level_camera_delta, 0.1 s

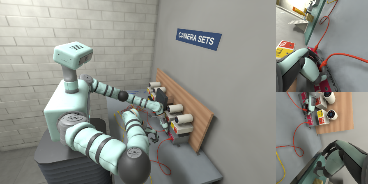R 106 576 464, 21 88 -43, 90 0 43, 11, tips 14 22 91, 15 56 92, 6 36 62. L 251 746 735, 30 95 11, -34 -1 94, 1, tips 17 -30 89, 15 -48 92, 5 -38 53. Base. Camera 779, 2 48 87, 100 -5 0

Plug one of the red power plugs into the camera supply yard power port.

R501501501500500500501t500500500i500500500m500500500 L507500507500499500499t501484491i504517489m500500500 B500500500
